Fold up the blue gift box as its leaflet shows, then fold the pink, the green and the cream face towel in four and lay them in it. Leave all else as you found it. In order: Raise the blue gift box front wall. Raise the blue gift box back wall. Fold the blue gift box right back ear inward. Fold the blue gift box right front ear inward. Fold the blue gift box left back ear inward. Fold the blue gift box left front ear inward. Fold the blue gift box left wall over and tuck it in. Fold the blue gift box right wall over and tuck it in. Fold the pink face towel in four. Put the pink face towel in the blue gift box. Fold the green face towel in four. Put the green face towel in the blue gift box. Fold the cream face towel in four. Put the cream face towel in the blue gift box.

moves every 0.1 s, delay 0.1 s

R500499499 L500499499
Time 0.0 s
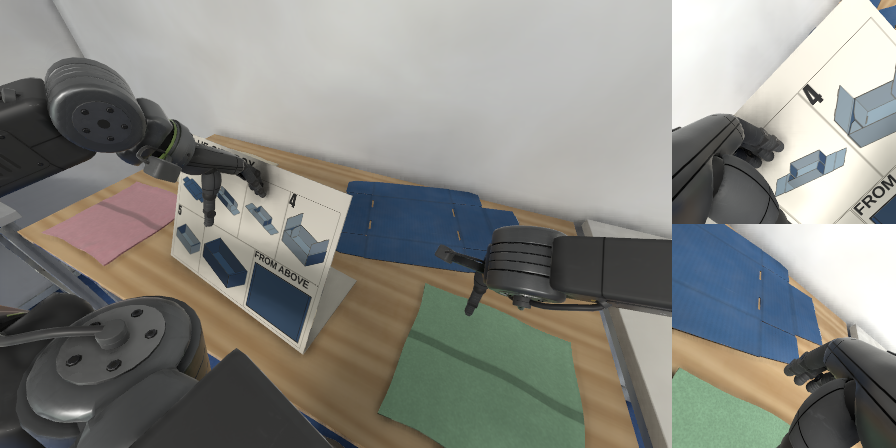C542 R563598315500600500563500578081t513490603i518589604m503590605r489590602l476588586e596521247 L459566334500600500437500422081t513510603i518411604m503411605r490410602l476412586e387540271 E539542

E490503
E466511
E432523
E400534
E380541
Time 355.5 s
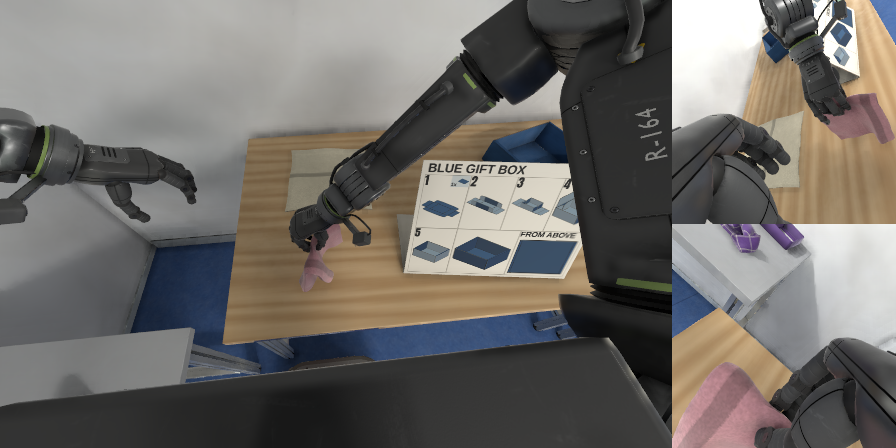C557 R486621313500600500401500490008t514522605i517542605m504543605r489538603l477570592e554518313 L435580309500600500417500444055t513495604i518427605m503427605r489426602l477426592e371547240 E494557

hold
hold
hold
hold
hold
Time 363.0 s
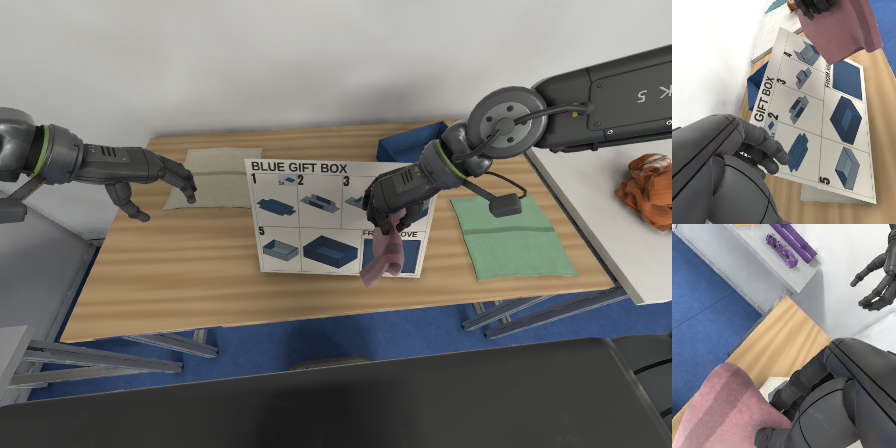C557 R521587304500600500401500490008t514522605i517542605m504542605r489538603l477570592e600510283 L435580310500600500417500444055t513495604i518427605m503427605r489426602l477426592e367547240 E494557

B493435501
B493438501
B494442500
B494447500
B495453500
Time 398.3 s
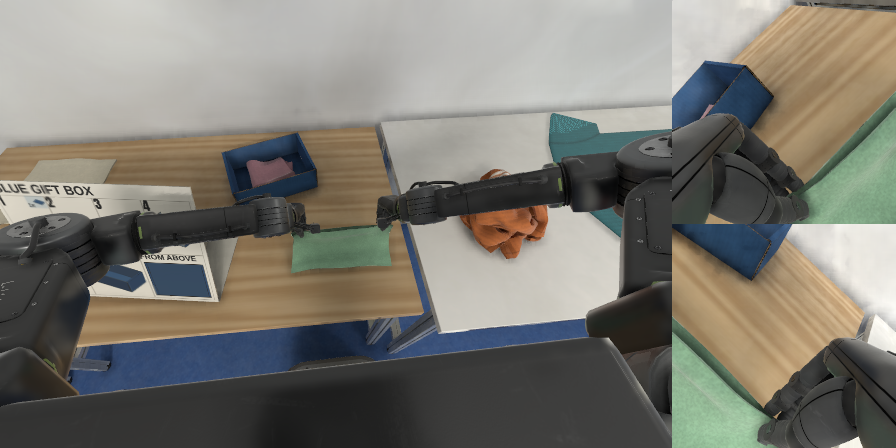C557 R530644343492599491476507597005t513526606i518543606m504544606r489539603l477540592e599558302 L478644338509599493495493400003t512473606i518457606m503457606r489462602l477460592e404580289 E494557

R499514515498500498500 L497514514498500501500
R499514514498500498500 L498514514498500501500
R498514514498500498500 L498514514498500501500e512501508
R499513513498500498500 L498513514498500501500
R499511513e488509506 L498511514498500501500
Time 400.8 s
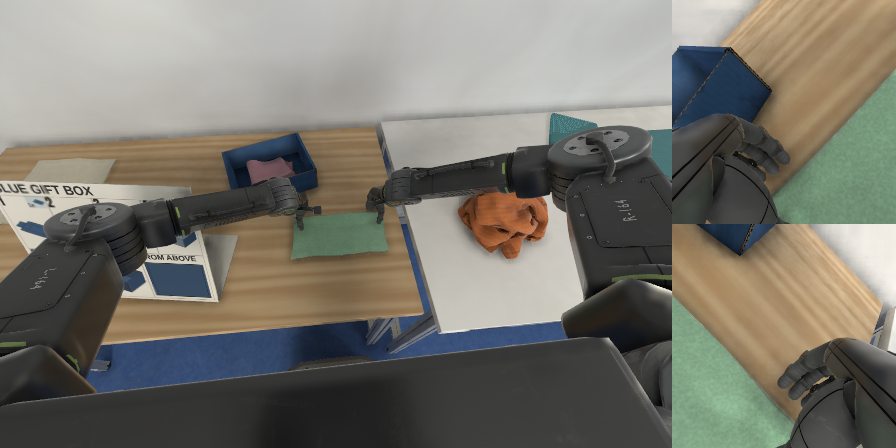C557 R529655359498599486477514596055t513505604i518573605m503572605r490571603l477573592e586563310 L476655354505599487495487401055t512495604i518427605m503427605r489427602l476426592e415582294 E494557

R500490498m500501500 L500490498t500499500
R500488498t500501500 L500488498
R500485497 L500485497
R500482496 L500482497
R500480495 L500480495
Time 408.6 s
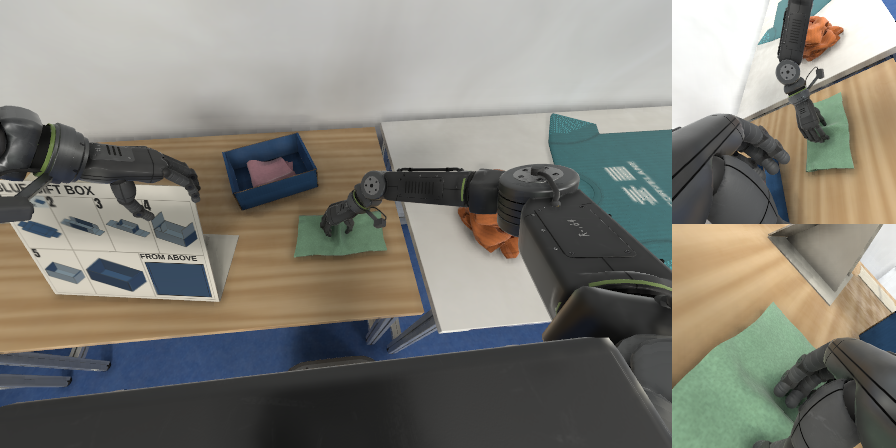C557 R502658345499600500400499490036t513514604i518563605m503562605r490561602l476561592e576578310 L437580310500600500417500445055t512494604i518426605m503427605r489427602l477425592e371547241 E494557

Rt500505500i500494500m500495500r500495500l500495500
Rt500505500i500494500m500495500r500495500l500495500
Rt500505500i500494500m500495500r500495500l501495500
Rt500506500i500493500m500495500r500495500l501495500
Rt500506500i500493500m500495500r500495500l500495500
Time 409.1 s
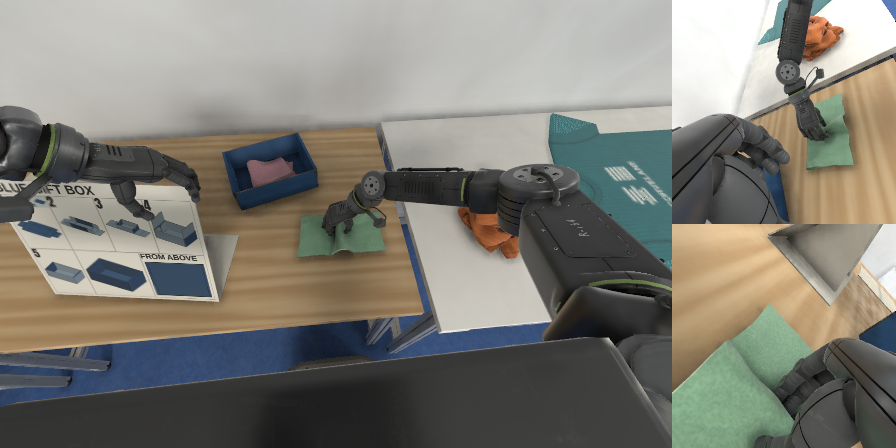C557 R502658345499600500400499490026t512517605i518555606m503555605r490553602l477554592e576578311 L437580310500600500417500445055t512494604i518426605m503427605r489427602l477425592e371547241 E494557

Rt500507500i500492500m500495500r500495500l500495500
Rt500508500i500492499m500495500r500495500l500495500
Rt500508499i500491499m500495500r500495500l500495500
Rt500509499i500491498m500494500r500495500l500495500
Rt500504499i500492498m500494500r500495500l500495500
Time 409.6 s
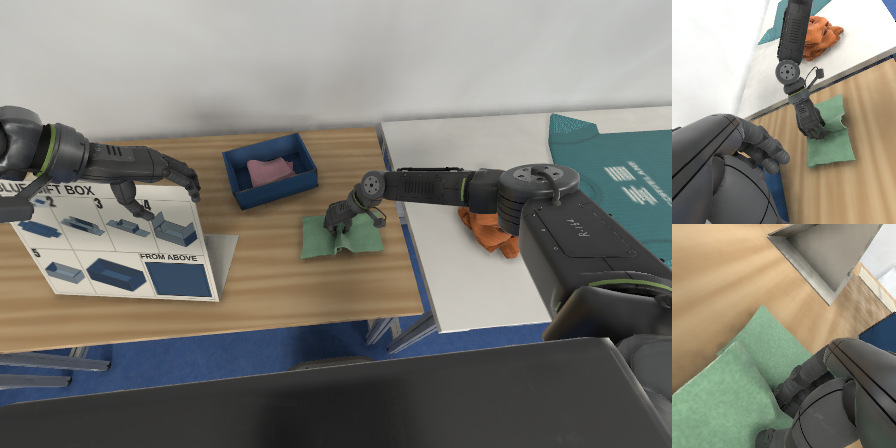C557 R502658345499600500400499490014t513521605i518547606m503549606r490546602l477546592e576578311 L437580310500600500417500445055t512494604i518426605m503427605r489427602l477425592e371547241 E494557

Ri499496499m500494500r500494500l500495500
Rm500493499
Rm500493499
Rt500510498i500495498m501498498
Rt501516497i500493498m501497498
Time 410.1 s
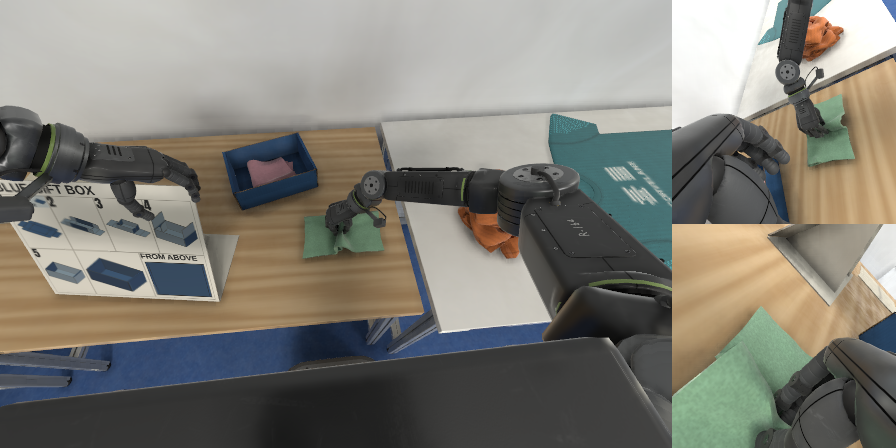C557 R501658345499600500400499490010t513520605i517544606m503542606r490539603l476540592e576578311 L437580310500600500417500445055t512494604i518426605m503427605r489427602l477425592e371547242 E494557

Rt501518496i500492497m501497498
Ri499492497
hold
hold
Rt501516496
hold
Rm500495498
hold
hold
Rt501517496i499491497
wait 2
Ri499491497m501495498
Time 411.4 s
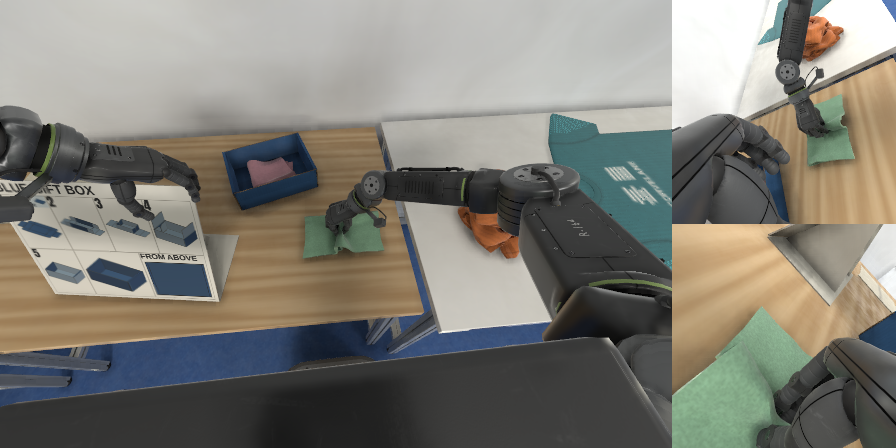C557 R502658345499600500400499490008t512523606i518543606m503543606r490539603l476540592e576578311 L437580310500600500417500445055t512494604i518426605m503427605r489427602l477425592e371547242 E494557

Rt501518495
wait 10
R501501499
R501499499
R502496499
R502492498
R502488498
R502485498e505487503
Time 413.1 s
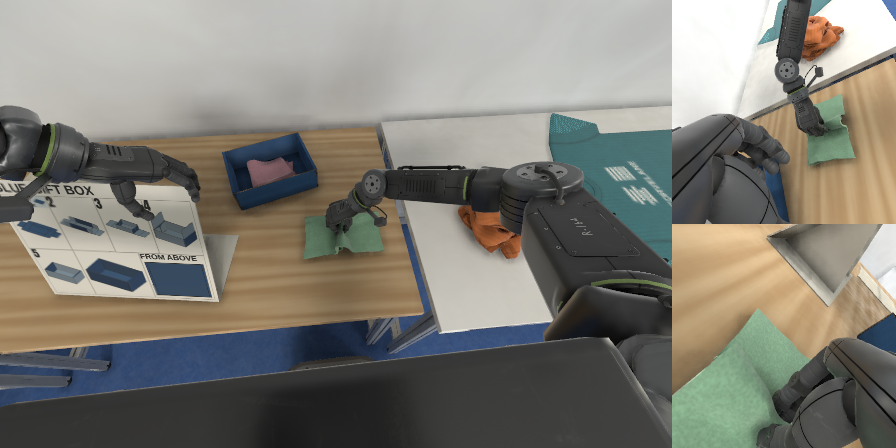C557 R502656344499600500400499490007t512523606i518543606m504543606r490539603l476540592e577577310 L437580310500600500417500445055t512494604i518426605m503427605r489427602l477425592e371547241 E494557

R502482498e504486504
R502479499
R502476499
R502473498
R503469498
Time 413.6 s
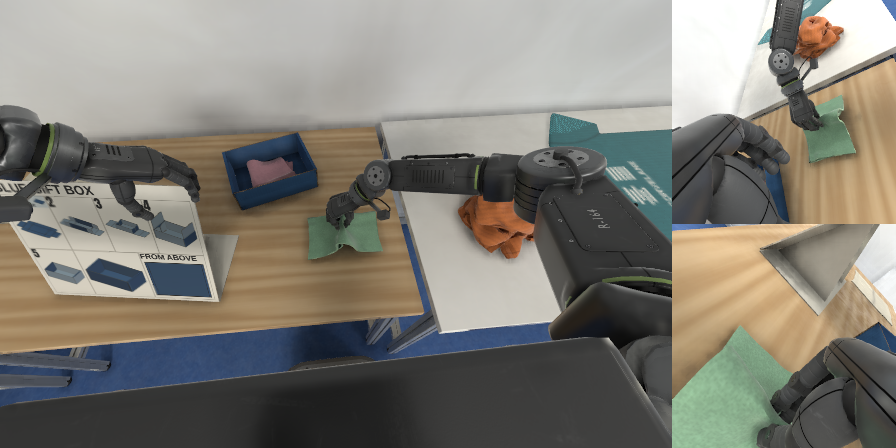C557 R502648344499600500400499490007t512523606i518543606m504543606r490539603l476540592e580572311 L437579310500600500417500445055t512494604i518426605m503427605r489427602l477425592e371547241 E494557

R503465497
R503462497
R503460498e509475501
R503459498
R503458498
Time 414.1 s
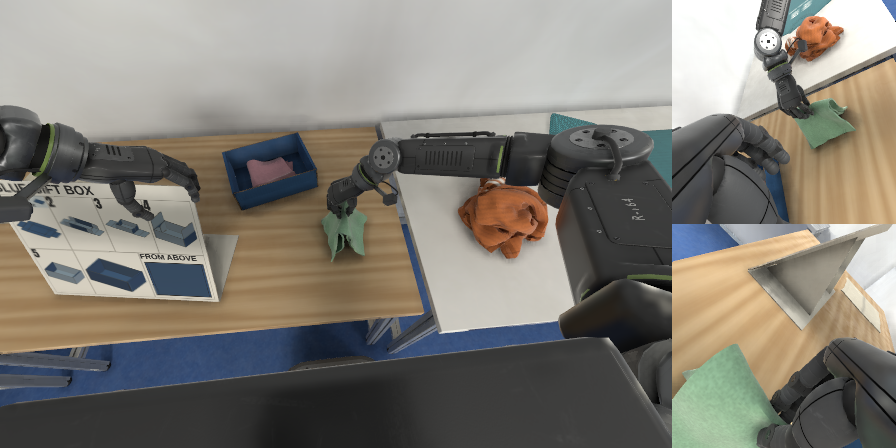C557 R503633344499600500400499490007t512523606i518543606m504543606r490539603l476540592e584563311 L437579310500600500417500445055t512494604i518426605m503427605r489427602l477425592e371547241 E494557

R503458497
R504458497
R503458497
R503458497e506479498
R503461497e505479497
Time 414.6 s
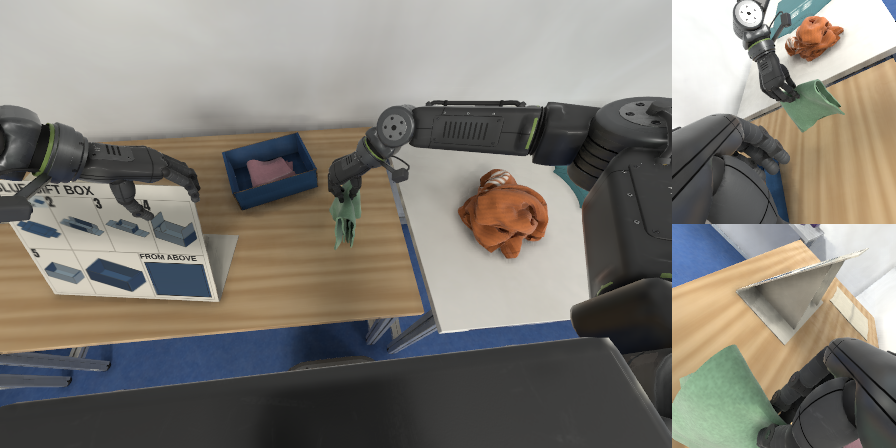C557 R504615343499600500400499491007t512523606i518543606m504543606r490539603l476540592e589553310 L437579310500600500417500445055t512494604i518426605m503427605r489427602l477425592e371547241 E494557

R503464498
R503468498
R502471498
R502476498
R502482498
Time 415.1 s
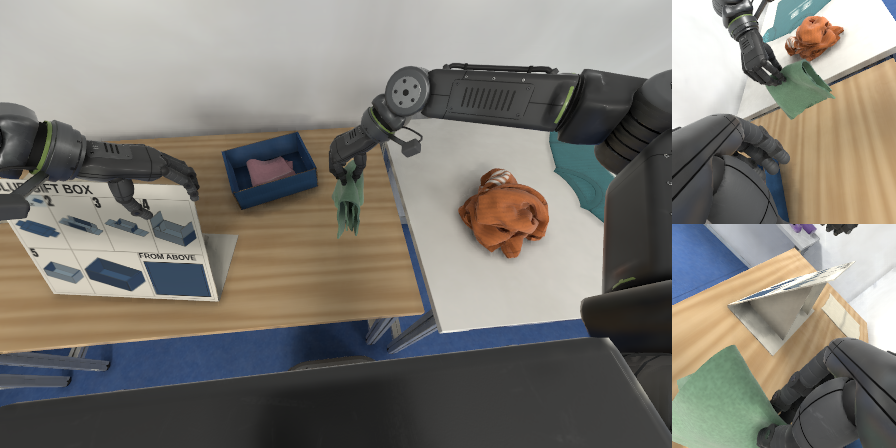C557 R505600342499600500400499490007t512523606i518543606m504543606r490539603l476540592e591545309 L437579310500600500417500445055t512494604i518426605m503427605r489427602l477425592e371547241 E494557

R501489499
R501495499
hold
hold
hold
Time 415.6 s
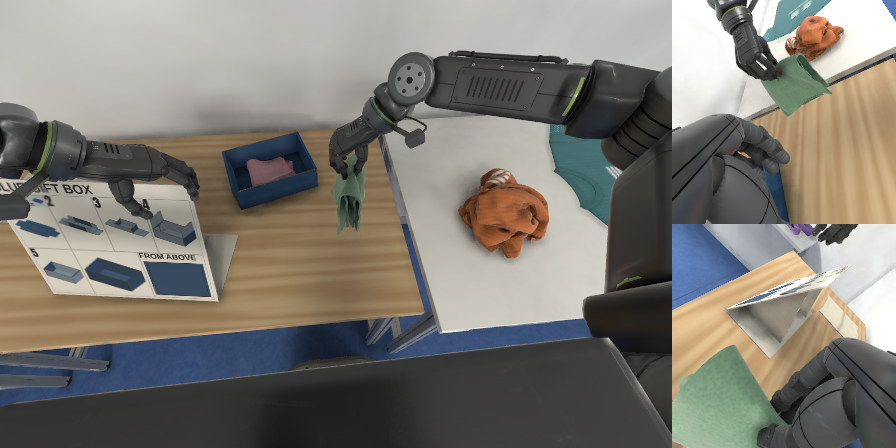C557 R505596342499600500400499490007t512523606i518543606m504543606r490539603l476540592e591543309 L437579310500600500417500445055t512494604i518426605m503427605r489427602l477425592e371547241 E494557

hold
hold
hold
hold
hold
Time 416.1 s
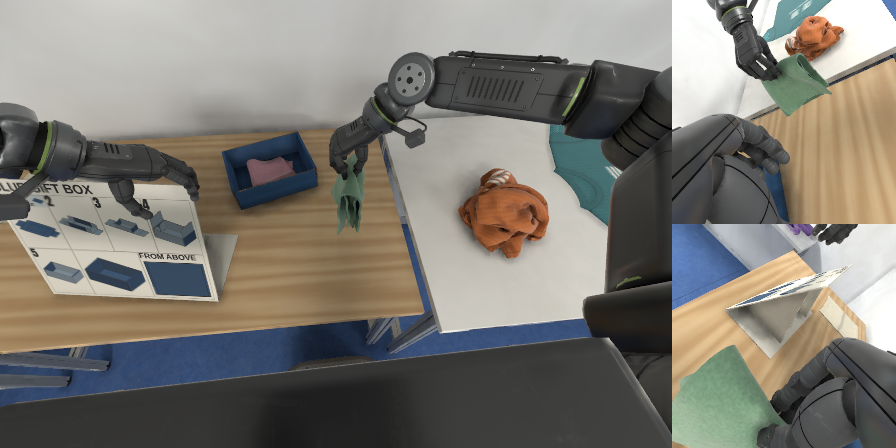C557 R505596342499600500400499490007t512523606i518543606m504543606r490539603l476540592e591543309 L437579310500600500417500445055t512494604i518426605m503427605r489427602l477425592e371547241 E494557

hold
B501500500
B506503504
B515508509
B526514515
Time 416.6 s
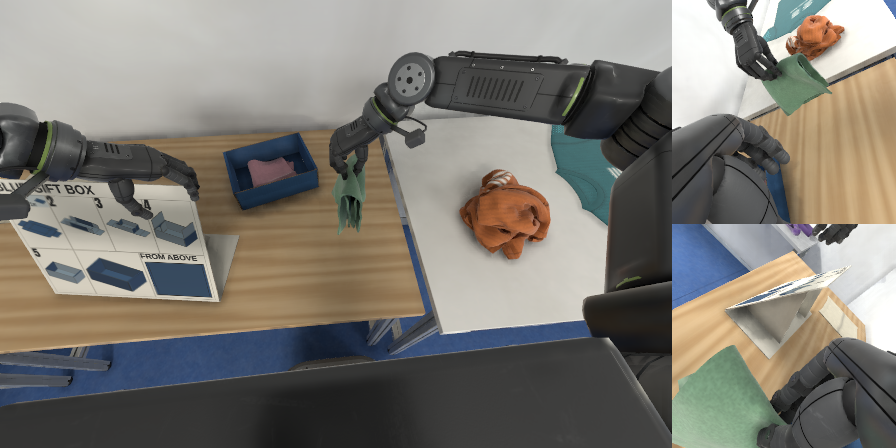C557 R505596343499600500400499490007t512523606i518543606m504543606r490539603l476540592e591544309 L436578310500600500417500445055t512494604i518426605m503427605r489427602l477425592e370547242 E494557

R497501503500500499500 B536519521
B543523526
B549526529
B552528531
R500498497 B553529532
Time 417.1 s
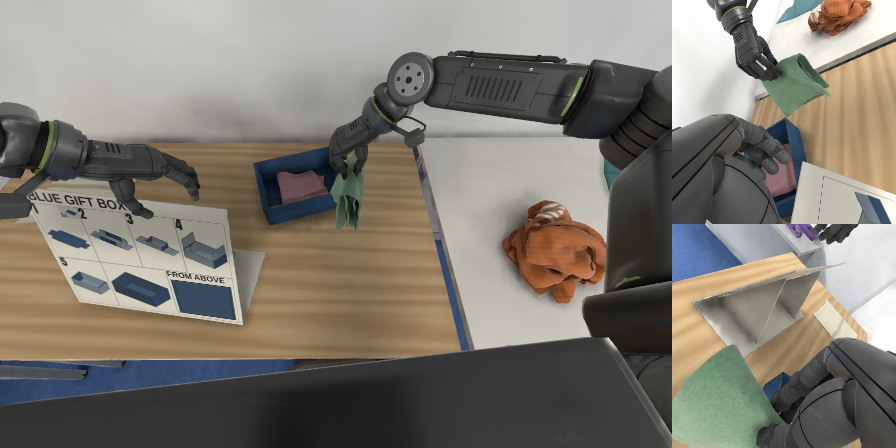C557 R505596343500600500400500490007t513523606i518543606m504543606r490539603l476540592e594543305 L437579310500600500417500445055t512494604i518426605m503427605r489427602l477425592e373547240 E494557

B552529531
B549527529
B544524526
B537520522
B528515517
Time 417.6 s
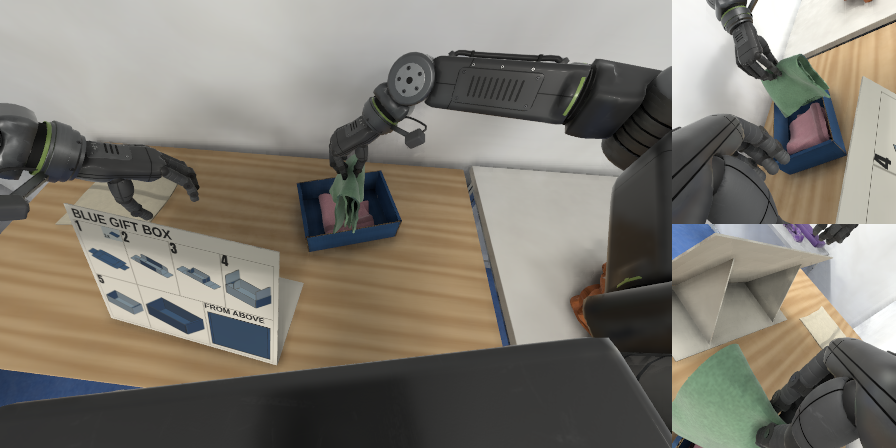C557 R506596342500600500400500490007t514523606i518543606m504542606r490539603l476540592e594543305 L437579309500600500417500445055t512494604i518426605m503427605r489427602l477425592e373547239 E494557

B518509511
hold
hold
hold
hold
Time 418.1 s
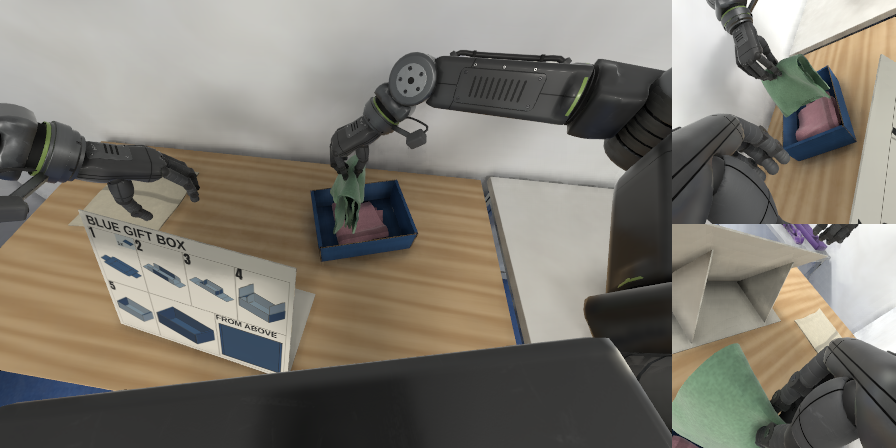C557 R506596342500600500400500490007t514523606i518543606m504542606r490539603l476540592e592543308 L437579309500600500417500445055t512494604i518426605m503427605r489427602l477425592e371547241 E494557

hold
hold
hold
hold
hold
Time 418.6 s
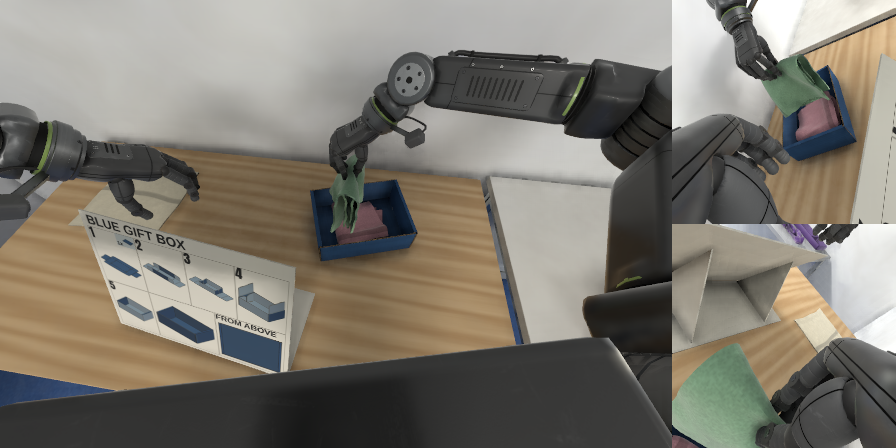C557 R506596342500600500400500490007t514523606i518543606m504542606r490539603l476540592e592543308 L437579310500600500417500445055t512494604i518426605m503427605r489427602l477425592e371547241 E494557

hold
hold
hold
hold
hold
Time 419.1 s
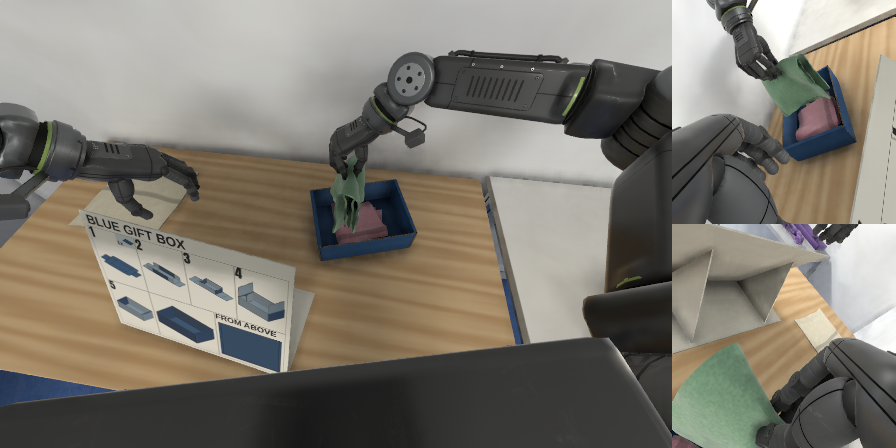C557 R506596342500600500400500490007t514523606i518543606m504542606r490539603l476540592e591543309 L437579310500600500417500445055t512494604i518426605m503427605r489427602l477425592e371547241 E494557

hold
hold
hold
hold
hold
